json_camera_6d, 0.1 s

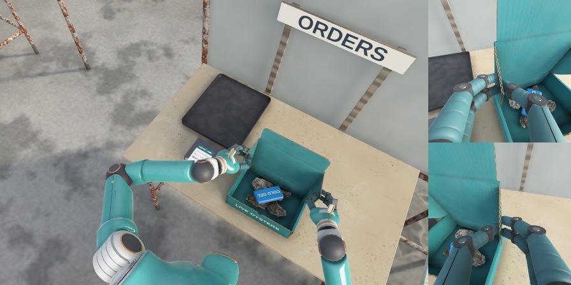R 361 182 1083, 13 -48 87, 98 19 -5, 0, tips 0 -7 145, 12 9 147, -12 8 146. L 119 45 1146, 66 -19 73, 60 71 -36, 0, tips 0 8 145, 12 -9 147, -12 -6 146. Base. Camera 2031, 5 -50 -86
{"right": {"position": [0.361, 0.182, 1.083], "rotation": [0.139, -0.859, -0.493, 0.981, 0.187, -0.049], "gripper": 0.000, "thumb": [0.000, -0.007, 0.145], "index": [0.012, 0.009, 0.147], "middle": [-0.012, 0.008, 0.146]}, "left": {"position": [0.119, 0.045, 1.146], "rotation": [0.451, -0.675, -0.584, 0.604, 0.713, -0.357], "gripper": 0.000, "thumb": [0.000, 0.008, 0.145], "index": [0.012, -0.009, 0.147], "middle": [-0.012, -0.006, 0.146]}, "base": [0.000, 0.000, 0.000]}

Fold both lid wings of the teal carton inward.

{"right": {"position": [0.340, 0.180, 1.087], "rotation": [0.160, -0.787, -0.595, 0.956, 0.273, -0.104], "gripper": 0.000, "thumb": [0.000, 0.001, 0.141], "index": [0.012, 0.002, 0.144], "middle": [-0.012, 0.002, 0.143]}, "left": {"position": [0.131, 0.063, 1.142], "rotation": [0.341, -0.679, -0.650, 0.685, 0.653, -0.323], "gripper": 0.000, "thumb": [0.000, 0.001, 0.142], "index": [0.012, 0.000, 0.143], "middle": [-0.012, 0.000, 0.143]}, "base": [0.000, 0.000, 0.000]}
